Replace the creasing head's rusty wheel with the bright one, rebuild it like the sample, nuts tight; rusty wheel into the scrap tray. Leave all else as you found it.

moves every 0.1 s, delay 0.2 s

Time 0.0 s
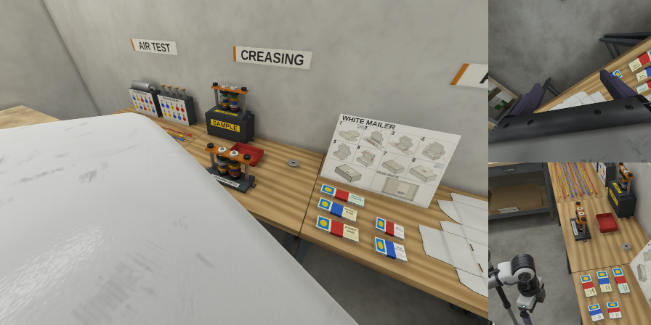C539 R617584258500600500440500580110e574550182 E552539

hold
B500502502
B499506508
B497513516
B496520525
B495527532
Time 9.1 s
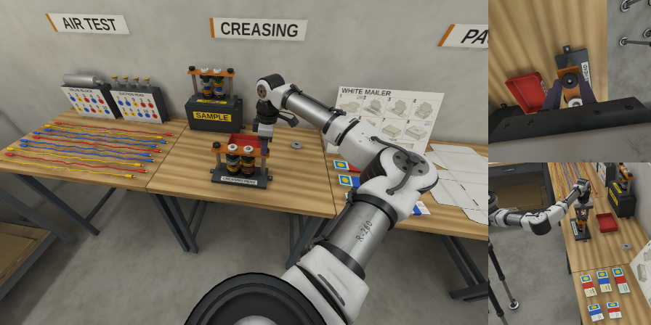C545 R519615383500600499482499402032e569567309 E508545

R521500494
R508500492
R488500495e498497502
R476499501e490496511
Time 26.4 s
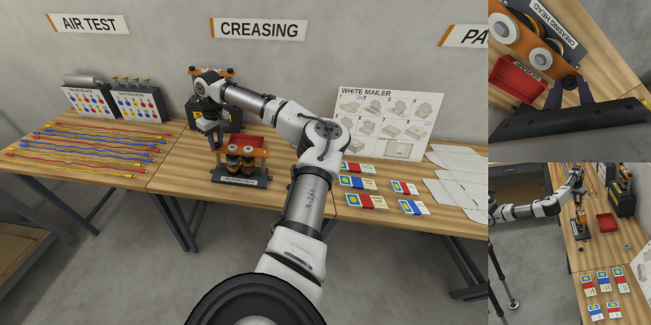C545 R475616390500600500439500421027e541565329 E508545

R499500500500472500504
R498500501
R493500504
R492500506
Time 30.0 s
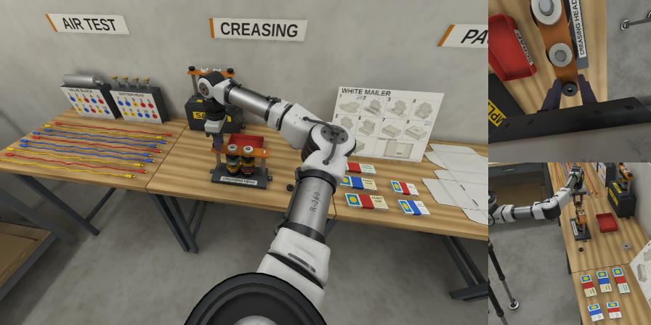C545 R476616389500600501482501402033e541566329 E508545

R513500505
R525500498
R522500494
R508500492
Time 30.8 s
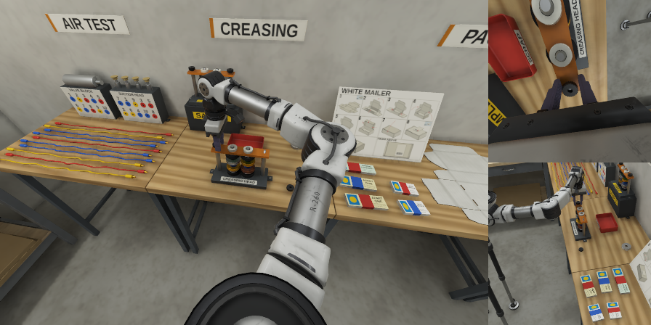C545 R476616389500600501482501402033e541566329 E508545

R508500500
hold
hold
hold
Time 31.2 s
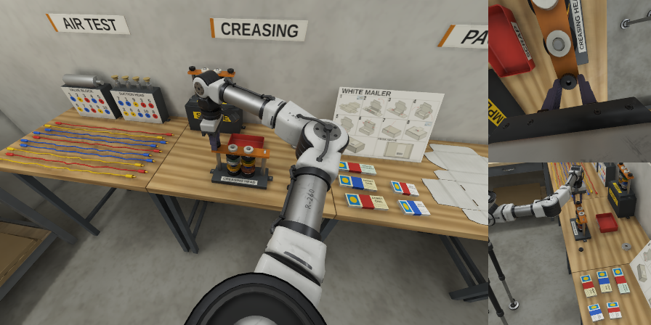C545 R475616390500600500483500402031e541566329 E508545

R494499504
R491499507
R503500504
R519500499
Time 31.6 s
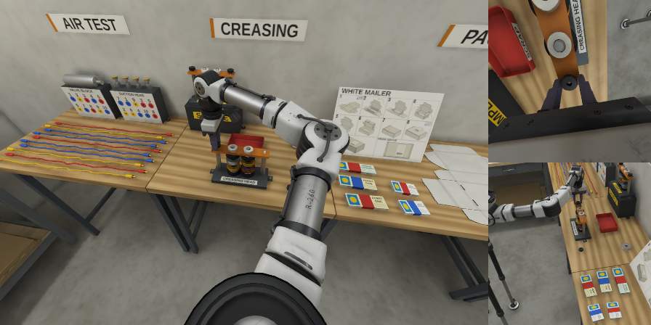C545 R474615391500600500483500402032e539566330 E508545

R521500494
R509501492
R488501495e495497502
R475500501e482496508
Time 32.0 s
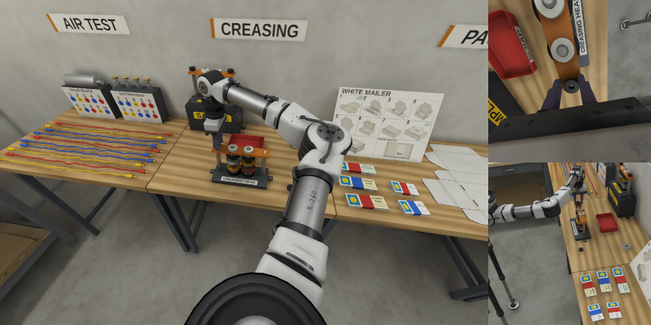C545 R478615389500600500483500402031e544567327 E508545

R478500506
R492500508
R513500505
R525500498
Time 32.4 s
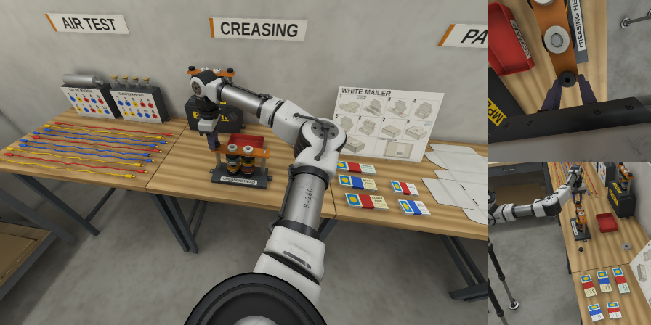C545 R472615390500600500483500402031e539566330 E508545

R522500493
R508500492
R487500495e495497502
R475500501e481496509
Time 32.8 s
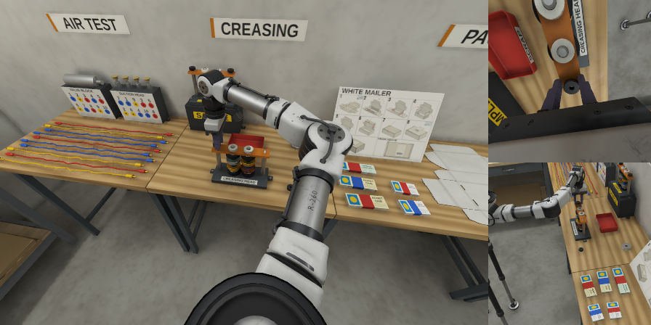C545 R478615389500600500482500402031e544566327 E508545

R478500506
R492500508
R513500505
R524500498
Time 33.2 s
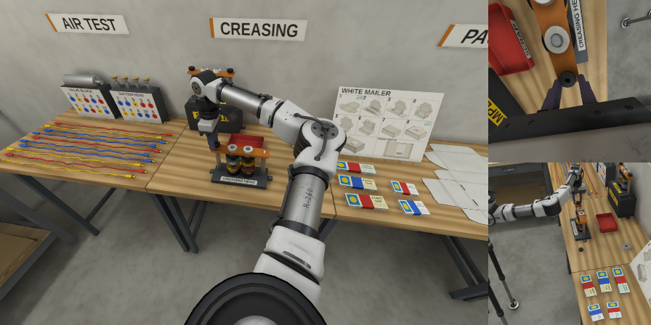C545 R472615390500600500483500402031e539566330 E508545

R522500493
R508500492
R487500495e494495502
R475500501
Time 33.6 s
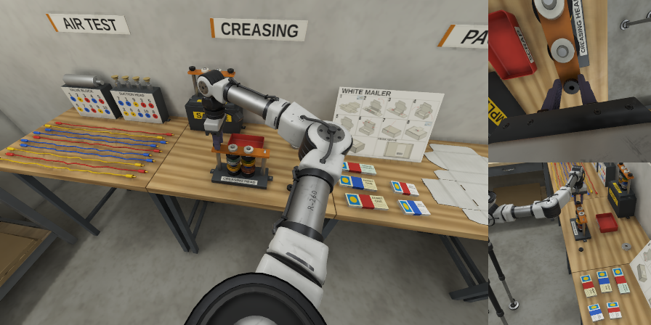C545 R478615389500600500482500402031e544566327 E508545

R478500506
R492500508
R513500505
R524500498
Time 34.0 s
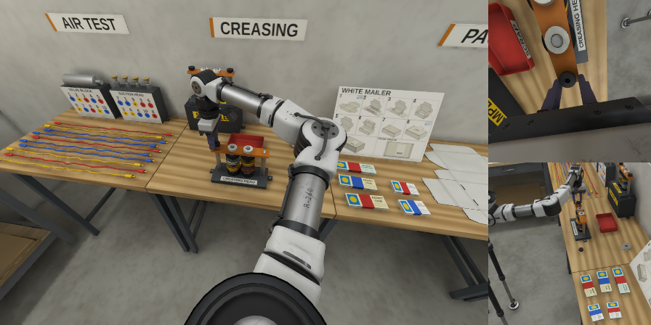C545 R472615390500600500483500402031e539565330 E508545

R522500493
R507500492
R487500495e494497503
R475500501e481496509
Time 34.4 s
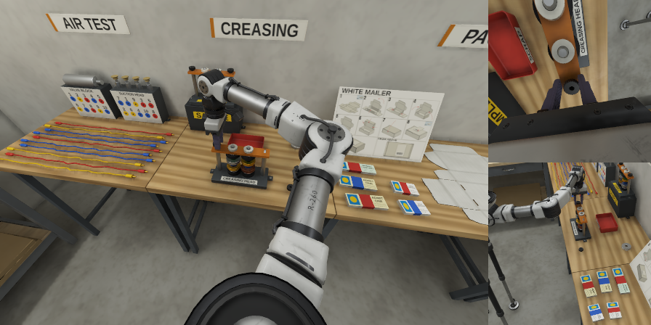C545 R479615389500600500482500402031e544566327 E508545

R479500506
R494500508
R513499505
R524500499
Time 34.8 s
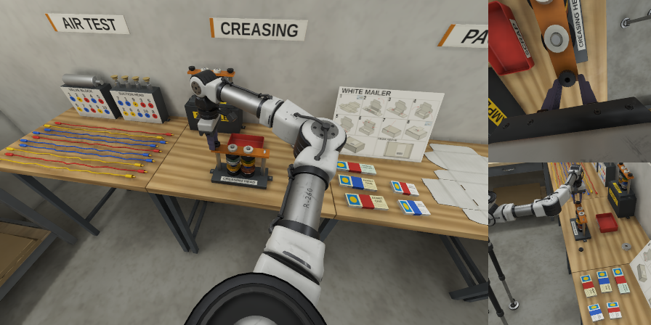C545 R472615390500600500483500402031e539565330 E508545

R520500494
R507500492
R487500495e495497502
R477500500e483496508
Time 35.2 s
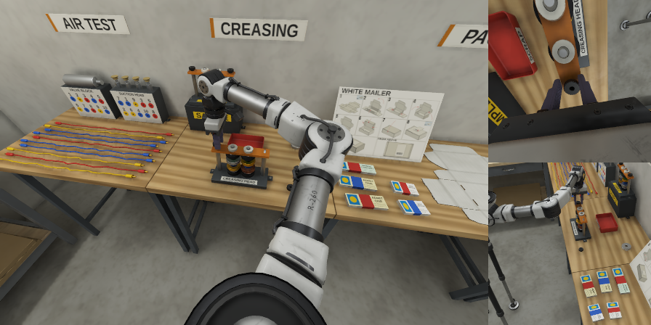C545 R478615389500600500483500402031e544566327 E508545

R485500502
R502500502499500500468
R509500501
hold
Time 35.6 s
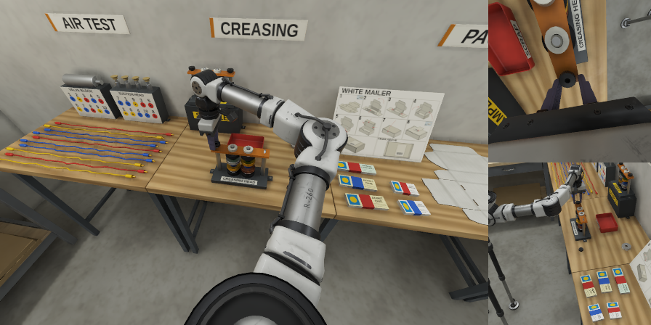C545 R474615389500600500483500402032e541565329 E508545

hold
hold
hold
hold
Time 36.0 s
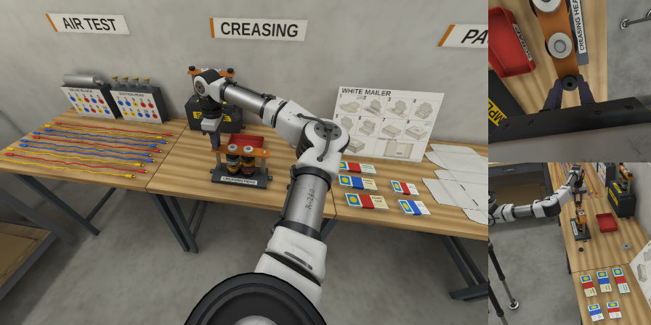C545 R475615390500600500482500402027e541566329 E508545

R500498500
R500497500500497500500
R500497500500481500500
R500499500500463500500e500501500
R500500500500452500500
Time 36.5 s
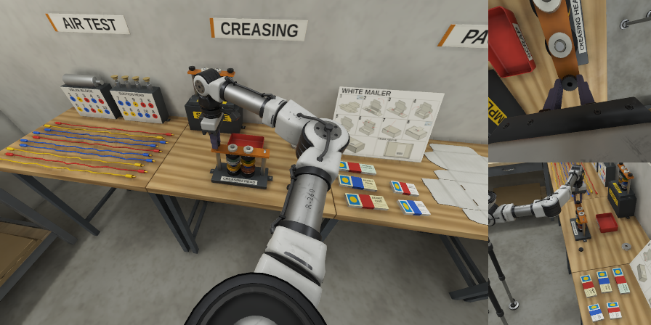C545 R475614390500600500486500401027e541566329 E508545

R500500500501454500500
R500500500501470500500
R500500500500488500500
hold
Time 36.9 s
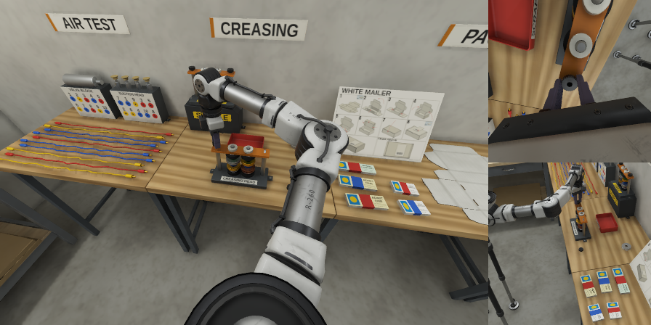C545 R475614390500600500546500411027e541567329 E508545

hold
R500492500
R499486499e498488499
R493488496500502500500e496489500
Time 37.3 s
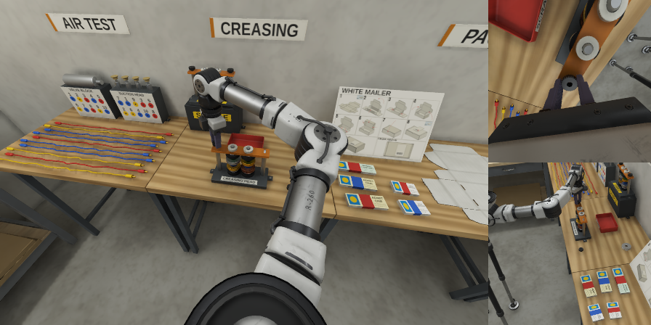C545 R475614390500600500550500413027e541567329 E508545

R485496493500506500500
R475502488500511500500
R469506485500515500500
R470520485500518500500
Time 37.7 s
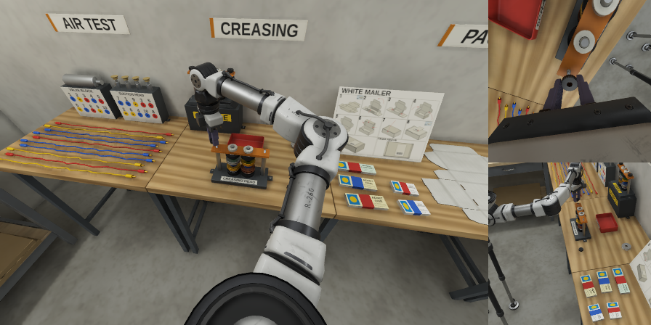C545 R471610388500600500545500411027e538564330 E508545

R477534489500521500500e491514506
R485547493500522500500e496518504
R490551495500523501500e497521504
R492554495500522501500e498524503
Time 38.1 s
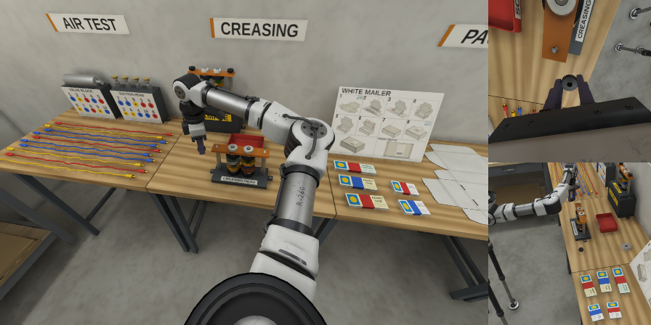C545 R460620383501600500520500402027e534569332 E508545

R493552496500521500500
R495544497500516500500
R497534498500511500500
R499526499
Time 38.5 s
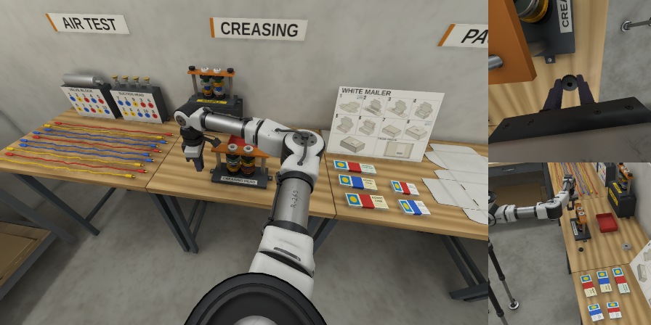C545 R457641381501600500489500401027e533579333 E508545

R499521500500502500500
R500514501
R500507500500500500515
hold
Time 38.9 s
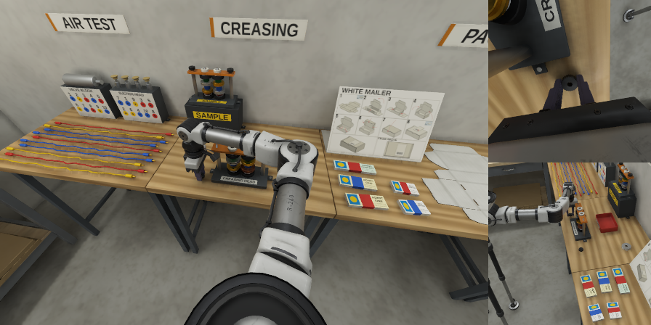C545 R456652381500600500482500402027e533584334 E508545

hold
hold
hold
R500500500
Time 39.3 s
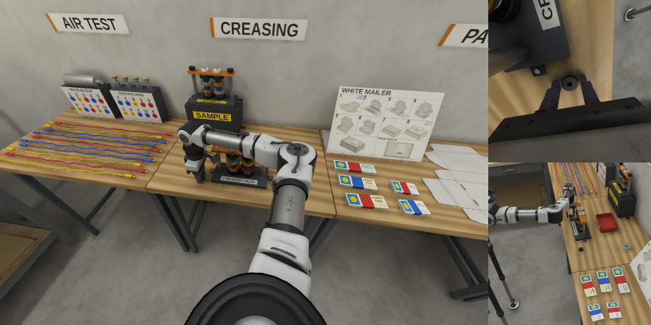C545 R456653381500600500482500402042e533584334 E508545

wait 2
R500491500e501491500
R500480500500500500512
R501465500
R501455500
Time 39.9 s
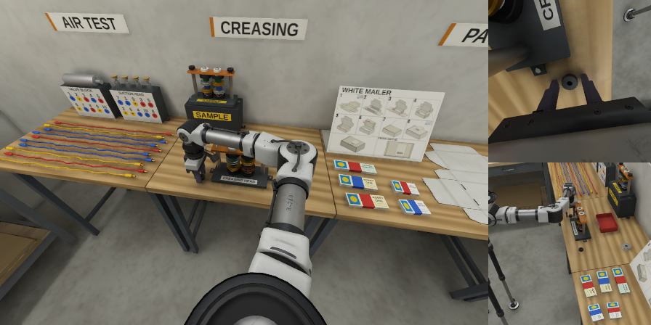C545 R456648381500600500482500402042e533581334 E508545

R502449501e501473499
R502447500e501471498
R503446501e501472497
R507449501e502476496
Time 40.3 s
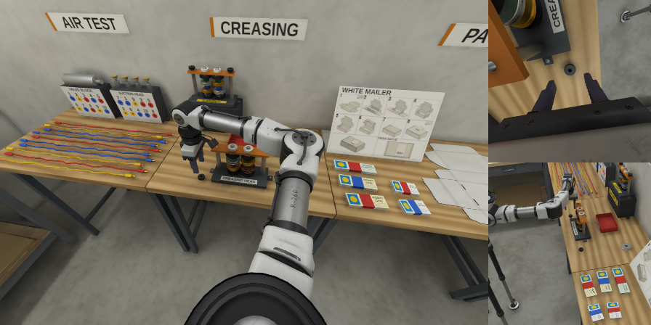C545 R457630381500600500482500402054e534572333 E508545

R518454502e509477493
R530463503e519483489
R542478504e526491487
R549491506e532498484
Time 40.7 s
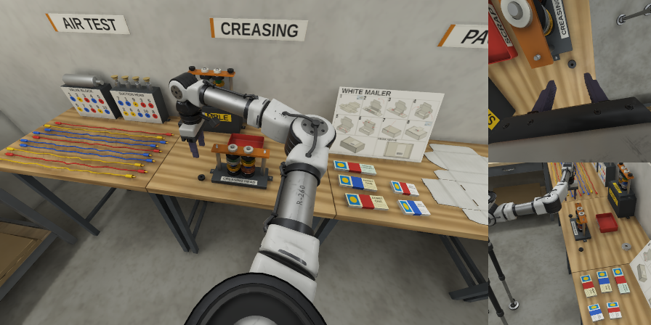C545 R464611381500600500483500402054e537563330 E508545

R553501506e534502482
R553504505e533504481
R552505505e530503481
R548504505
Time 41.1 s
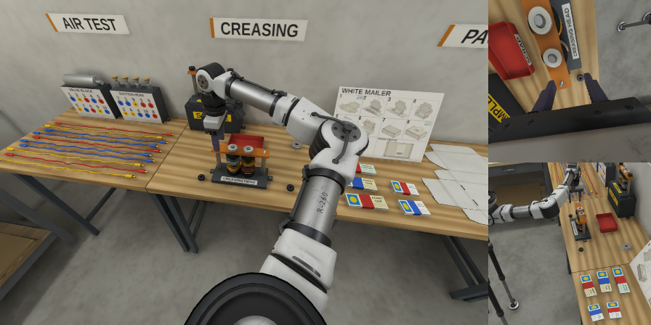C545 R484609383500600500483500402054e551563323 E508545

R538503504
R526502503
R513501502
hold
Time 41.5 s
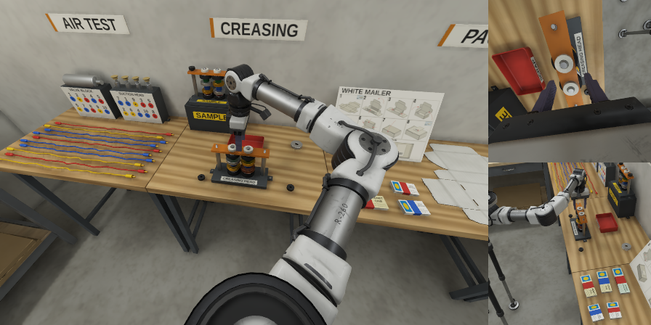C545 R501610385500600500483500402054e559565317 E508545

R501500500
hold
hold
hold
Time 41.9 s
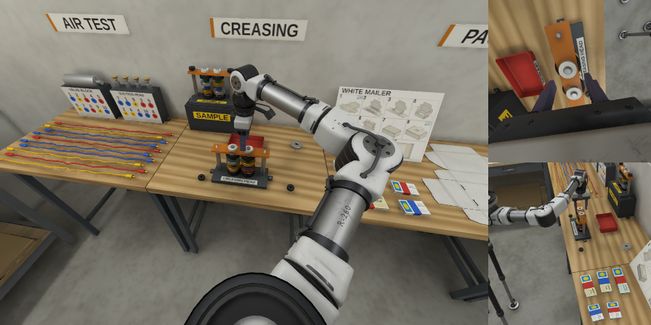C545 R502610385500600500482500402054e560565317 E508545

hold
R500509500
R500518500
R501523500e503508499
R501520500
R500512500
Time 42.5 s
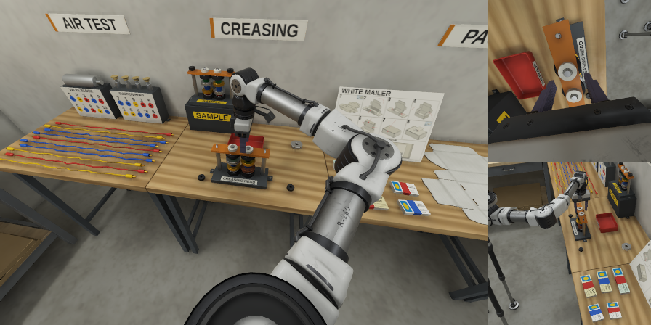C545 R502615385500600500482500402054e560568317 E508545

hold
hold
R500500500500500500460
R500500500500500500460
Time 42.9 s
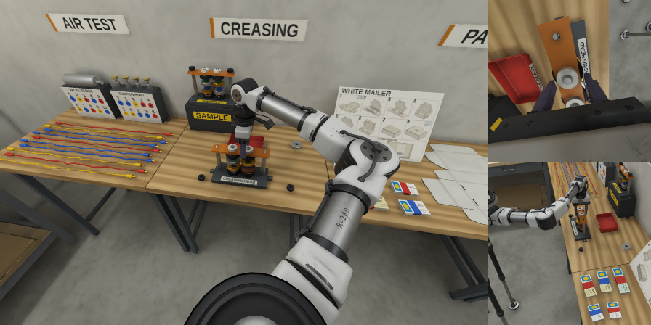C545 R502619385500600500482500402054e560569317 E508545

R500500500500500500460
hold
R500500500500500500460
R500500500500500500490
R500500500500500500490
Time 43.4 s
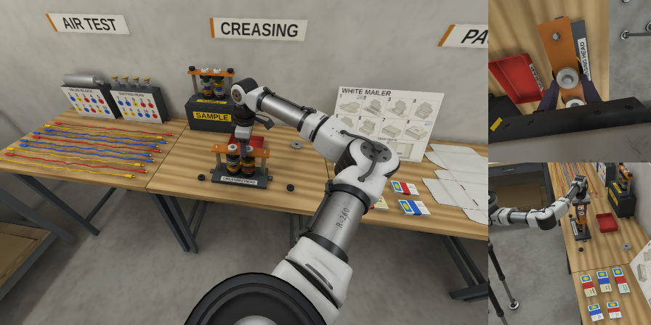C545 R502619385500600500482500402042e560569317 E508545

R500500500500500500490
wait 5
R500494500
R500488500
R500482500
R499480500
R498480501
R496482503
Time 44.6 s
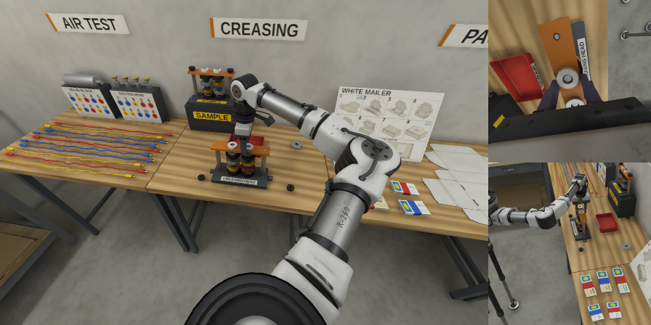C545 R502615385500600500482500402042e560566317 E508545

R490487508
R483492512e483495512
R477497516e478495515
R475498517e475495516
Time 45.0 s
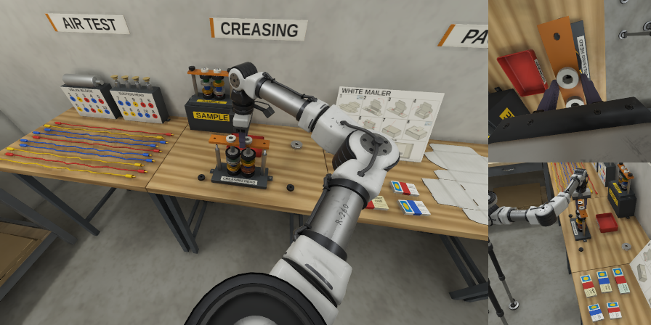C545 R499608387500600500482500402042e555564320 E508545

R474498518
R474498518501500500500
R474499519
R475500518
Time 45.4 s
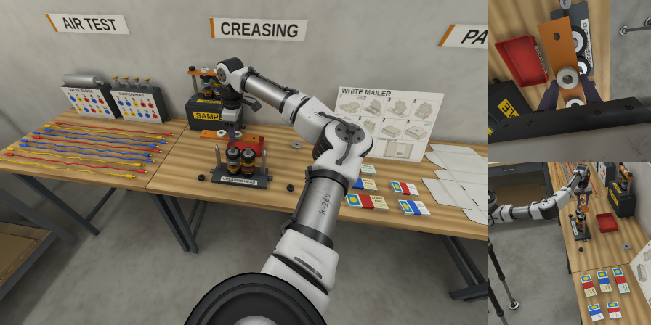C545 R489608394500600499482500402042e545563327 E508545

R475503518
R476507517
R477513516e473504510
R480518514
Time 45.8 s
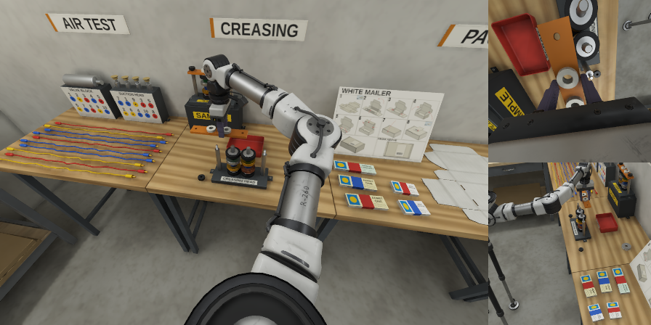C545 R479609402500600500482500402042e533565332 E508545

R483522512
R487525509
R490527508
R491529506
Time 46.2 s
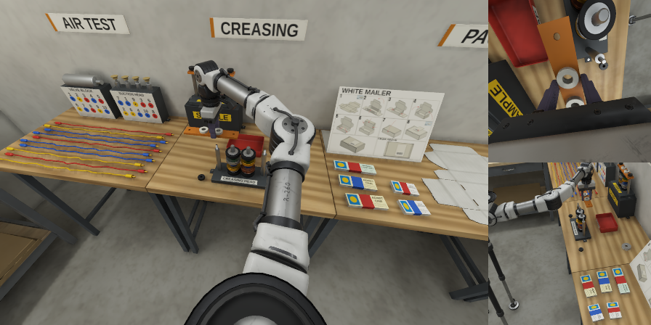C545 R471617407500600500482500402042e524568336 E508545

R492529505e493513502
R492529505e492513502
R493528505e490513503
R492530505e491515501
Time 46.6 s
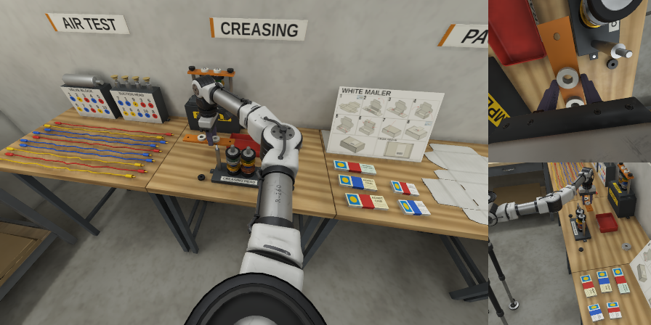C545 R468629410500600500482500402042e520575337 E508545

R493529506e490515502
R493528505e489513502
R494529503
R496526503
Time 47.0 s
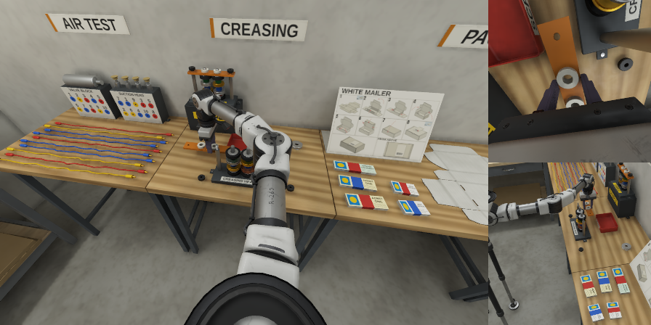C545 R465641412500600500482500402042e515581338 E508545

R497521501
R500515500
R500509500
R500505500500500501512
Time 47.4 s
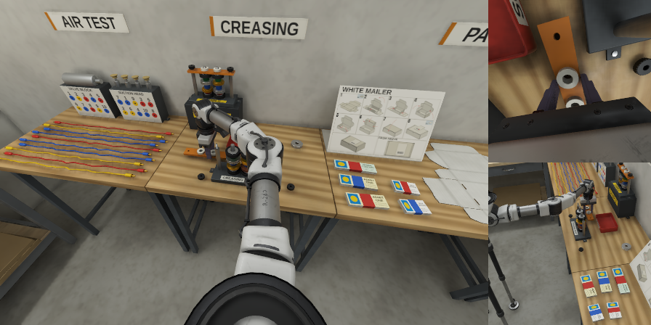C545 R463650413500600500482500402042e513585338 E508545

hold
hold
hold
hold
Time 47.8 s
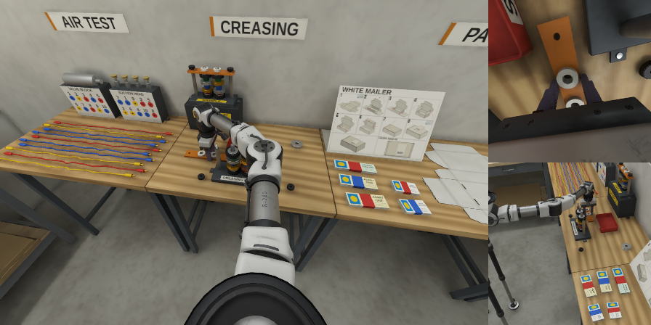C545 R463652413500600500482500402054e513585338 E508545

hold
R500491500
R501480500500500500514
R503466498500499500500
R507456496500498499500
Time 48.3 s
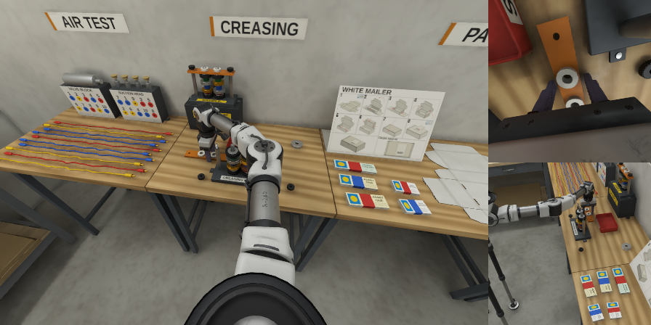C545 R463650413500600500482500402054e514584338 E508545

R510450494500496500500e515472497
R513449492500495500500
R515450490500495500500
R516451489500495500500
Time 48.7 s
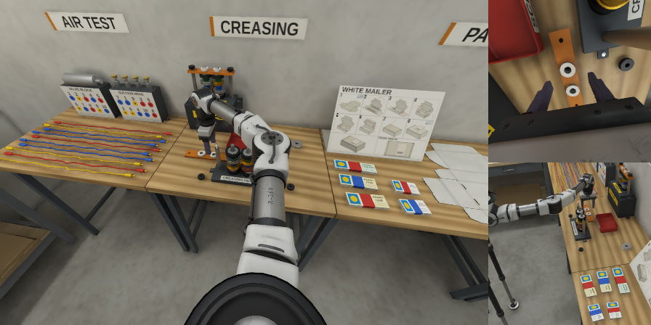C545 R466632411500600500486500401068e520573337 E508545

R520454487500494500500e521476493
R525458484499494500500e526476489
R532469478499494500500
R539482474499494500500
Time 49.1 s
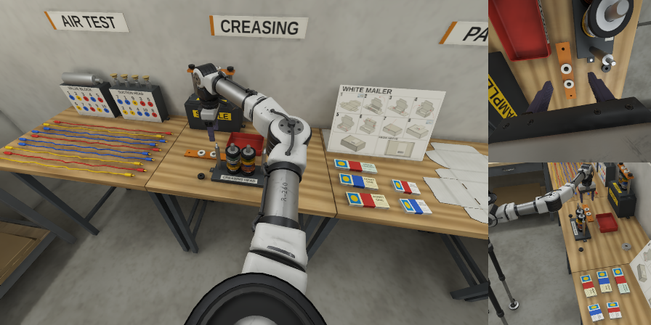C545 R474612406500600501494501400068e529564333 E508545

R543493472500494500500
R544500471500494500500e548499475
R543506471499495500500e545501473
R540508473499496500500
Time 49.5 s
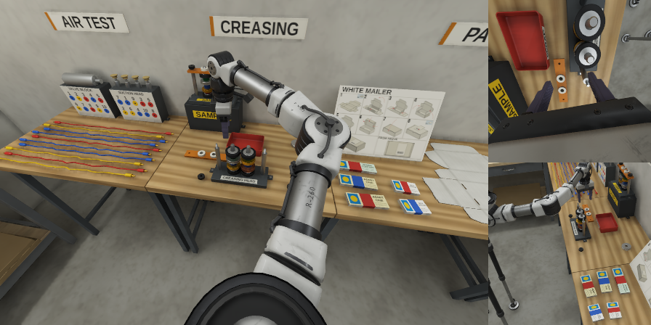C545 R489605396500600501503501400068e548562325 E508545

R531509479499497500500
R521506486
R510504493500499500500
R504502497
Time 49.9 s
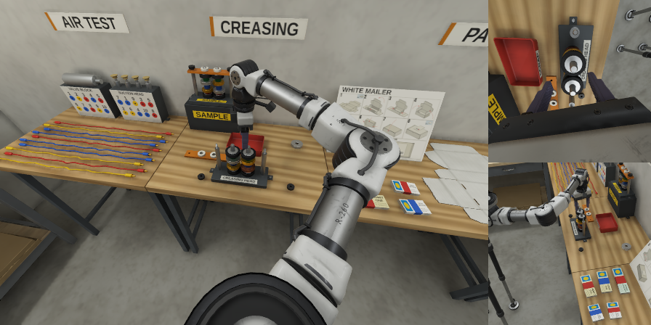C545 R504608386500600500508501400068e561564316 E508545

hold
hold
hold
hold
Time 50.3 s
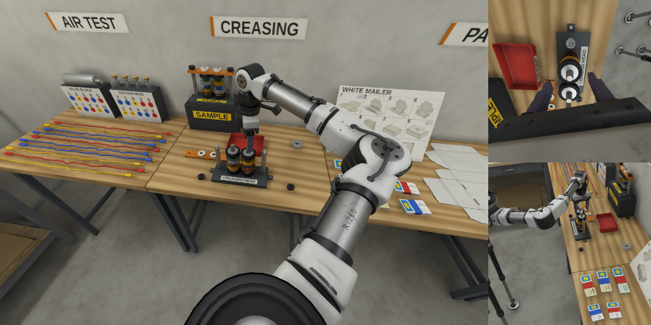C545 R506609384500600501509501400068e562565315 E508545

hold
R500507500
R499514500499500500500
R499523500e501509501
R499528500e502510500
R501534499
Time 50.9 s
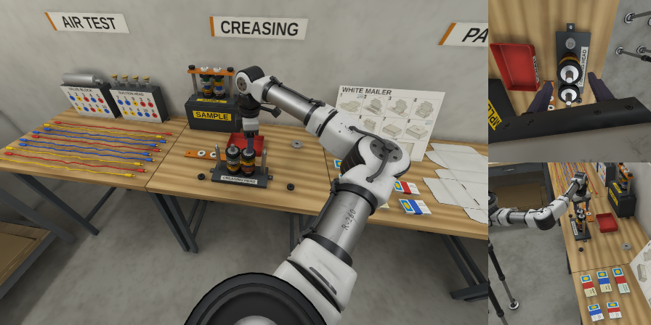C545 R505613384500600500509500400068e562567315 E508545

R500535499
R500529500
R499520500
R500510500
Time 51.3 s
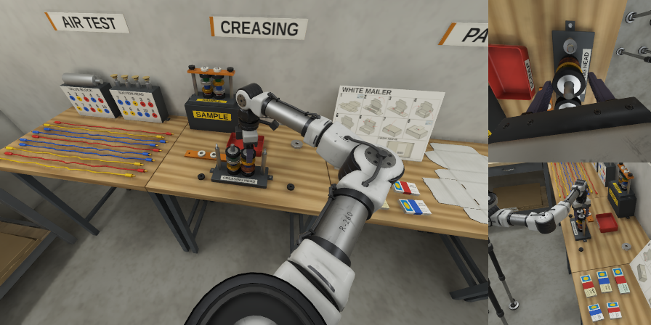C545 R505626384500600500509500400068e563574315 E508545

R500504500
hold
R500500500500499500460
R500499500500499500460
